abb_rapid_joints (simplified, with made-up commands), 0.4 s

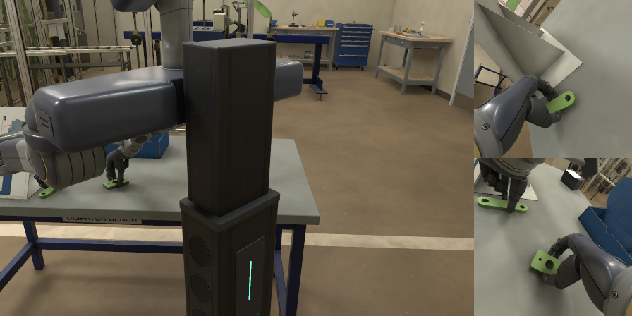R joints 33 82 -108 94 43 -55 86, 551 -83 18, 1 15 -99, 100 -5 0, 40, tips 15 16 124, 24 71 126, 6 70 125, -10 42 56, -22 41 51. L joints 2 76 -89 47 40 -83 89, 656 87 17, -4 6 -100, -78 -63 -1, 28, tips 15 -26 124, 24 -68 126, 6 -70 124, -10 -40 64, -21 -39 58. Torso joints 502. Base. Camera -551 420 601, 65 -65 -40, -70 -71 2
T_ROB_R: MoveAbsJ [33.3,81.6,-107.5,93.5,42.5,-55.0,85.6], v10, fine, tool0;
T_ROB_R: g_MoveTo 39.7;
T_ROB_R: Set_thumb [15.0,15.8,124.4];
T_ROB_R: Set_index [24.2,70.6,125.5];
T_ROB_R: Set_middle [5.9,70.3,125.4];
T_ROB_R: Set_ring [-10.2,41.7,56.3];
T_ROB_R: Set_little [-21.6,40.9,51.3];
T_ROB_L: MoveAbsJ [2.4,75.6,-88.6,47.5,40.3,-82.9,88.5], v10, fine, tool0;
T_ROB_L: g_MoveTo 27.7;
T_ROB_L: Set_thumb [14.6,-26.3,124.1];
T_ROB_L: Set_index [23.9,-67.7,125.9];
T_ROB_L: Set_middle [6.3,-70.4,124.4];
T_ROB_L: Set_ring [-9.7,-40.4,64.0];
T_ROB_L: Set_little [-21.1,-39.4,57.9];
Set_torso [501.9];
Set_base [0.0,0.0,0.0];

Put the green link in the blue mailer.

T_ROB_R: MoveAbsJ [33.4,81.9,-107.3,93.7,42.9,-55.2,85.5], v10, fine, tool0;
T_ROB_R: g_MoveTo 24.7;
T_ROB_R: Set_thumb [16.2,37.5,120.2];
T_ROB_R: Set_index [22.9,60.0,123.2];
T_ROB_R: Set_middle [5.5,59.6,122.1];
T_ROB_R: Set_ring [-10.2,43.7,55.3];
T_ROB_R: Set_little [-21.5,41.9,51.3];
T_ROB_L: MoveAbsJ [2.6,75.6,-88.6,47.9,40.3,-83.2,88.6], v10, fine, tool0;
T_ROB_L: g_MoveTo 12.1;
T_ROB_L: Set_thumb [17.6,-45.4,119.1];
T_ROB_L: Set_index [22.0,-52.7,121.9];
T_ROB_L: Set_middle [6.3,-63.4,122.4];
T_ROB_L: Set_ring [-9.7,-40.0,60.1];
T_ROB_L: Set_little [-20.1,-39.4,54.9];
Set_base [-0.2,0.0,0.0];
